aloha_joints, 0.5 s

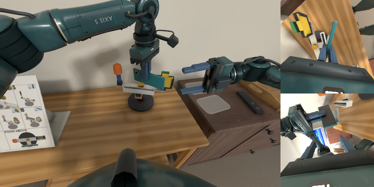R joints 78 81 -81 114 -14 56 5, 387 -185 269, 4 98 -18, 0 -18 -98, 78. L joints 105 3 -87 73 -76 93 -58, 467 -67 248, 2 -7 -100, -77 63 -6, 9. Torso joints 355. Base. Head -6 43. Camera 112 -8 488, 73 -7 -68, -10 -100 0
[1.835, 0.045, -1.524, 1.269, -1.329, 1.626, -1.015, 0.08, 1.361, 1.419, -1.415, 1.982, -0.247, 0.977, 0.079, 0.70, 0.355, 0.000, 0.000, 0.000, -0.099, 0.750]

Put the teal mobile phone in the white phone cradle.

[1.801, 0.068, -1.609, 1.183, -1.348, 1.640, -0.725, 0.00, 1.361, 1.419, -1.415, 1.984, -0.248, 0.976, 0.080, 0.70, 0.355, 0.000, 0.000, 0.000, -0.097, 0.750]
